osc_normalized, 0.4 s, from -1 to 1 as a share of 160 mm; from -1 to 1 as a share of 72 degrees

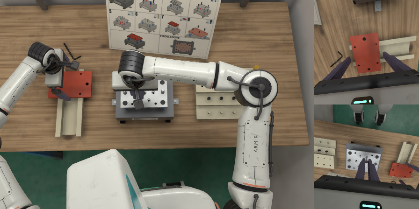R 445 -18 205, 0 0 -100, 10 100 0, 11. L 573 255 64, 0 0 -100, -100 10 0, 128. Base. Camera 178 -46 1104, 25 -3 -97, -12 -99 1

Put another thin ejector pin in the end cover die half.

[-0.002, 0.001, -0.180, 0.000, 0.000, 0.000, 0.86, 0.000, 0.000, 0.000, 0.000, 0.000, 0.000, -1.00, 0.000, 0.000, 0.000]
